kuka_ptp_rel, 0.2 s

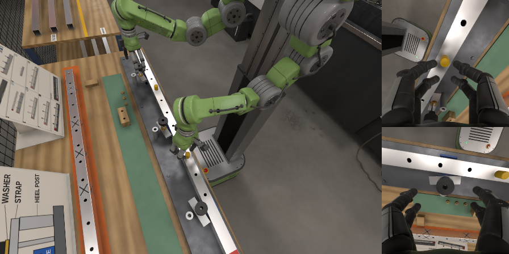R joints 19 -18 62 68 59 -146 -59, 452 -321 141, 1 0 -100, -17 99 0, 109, tips 18 -63 147, 18 62 147, -18 62 147, -18 -62 147. L joints 3 -36 67 75 130 135 -28, 403 215 101, 0 0 -100, 90 43 0, 30, tips 19 22 147, 18 -24 146, -18 -20 146, -18 20 146. Torso joints 844. Base. Camera 560 503 752, -29 -48 -83, -91 41 8

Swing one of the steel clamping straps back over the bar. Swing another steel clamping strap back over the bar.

R: PTP_REL {A1 -0.02, A2 0.05, A3 -0.02, A4 -0.04, A5 -0.01, A6 0.01, A7 0.01}
R: GRIP(109.5)
L: PTP_REL {A1 -0.27, A2 -1.34, A3 5.76, A4 -1.49, A5 -4.43, A6 6.38, A7 -3.25}
L: GRIP(31.0)
L: SET_thumb({thumb_x 0.0, thumb_y 2.0, thumb_z 0.0})
L: SET_index({index_x 0.0, index_y -2.4, index_z 0.0})
L: SET_middle({middle_x 0.0, middle_y -3.9, middle_z -0.1})
L: SET_ring({ring_x 0.0, ring_y 3.9, ring_z -0.1})
